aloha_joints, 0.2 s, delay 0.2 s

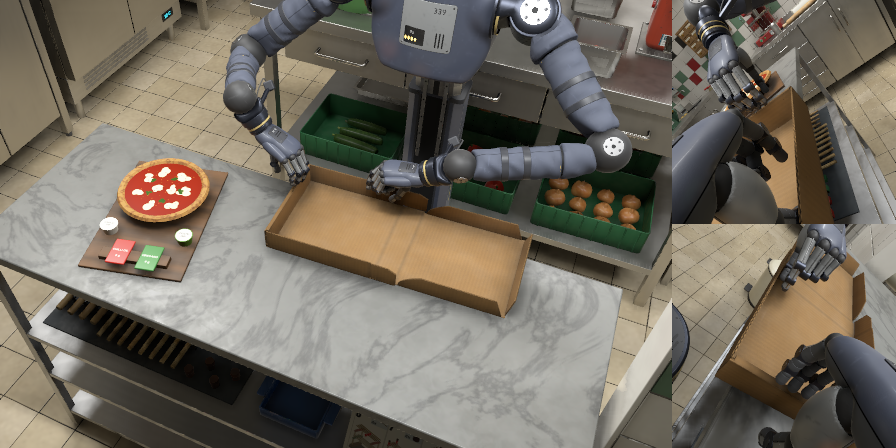R joints 15 47 -17 112 83 -86 -57, 406 -225 72, 0 1 -100, 2 100 1, 44, tips 15 18 124, 21 76 126, 4 77 126, -12 77 122, -28 79 109. L joints 43 47 -80 118 77 -26 -30, 357 -3 46, 5 -38 -92, -10 92 -39, 29, tips 16 -16 124, 15 -78 125, 6 -43 74, -10 -40 66, -21 -39 60. Torso joints 769. Base. Camera 1467 342 1149, -64 -26 -72, -39 92 1
[0.754, 0.819, -1.396, 2.058, 1.338, -0.454, -0.531, 0.31, 0.016, -0.016, 0.124, 0.015, -0.078, 0.125, 0.006, -0.043, 0.074, -0.010, -0.040, 0.066, -0.021, -0.039, 0.060, 0.256, 0.818, -0.301, 1.954, 1.449, -1.498, -0.987, 0.46, 0.015, 0.018, 0.124, 0.021, 0.076, 0.126, 0.004, 0.077, 0.126, -0.012, 0.077, 0.122, -0.028, 0.079, 0.109, 0.769, 0.000, 0.000, 0.000]

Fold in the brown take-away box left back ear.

[0.780, 0.897, -1.373, 2.102, 1.514, -0.384, -0.645, 0.30, 0.016, -0.016, 0.124, 0.016, -0.077, 0.125, 0.006, -0.043, 0.074, -0.010, -0.040, 0.067, -0.021, -0.039, 0.059, 0.250, 0.807, -0.317, 1.927, 1.429, -1.485, -1.009, 0.46, 0.015, 0.018, 0.124, 0.021, 0.076, 0.126, 0.004, 0.077, 0.126, -0.012, 0.077, 0.122, -0.028, 0.079, 0.109, 0.769, 0.000, 0.000, 0.000]
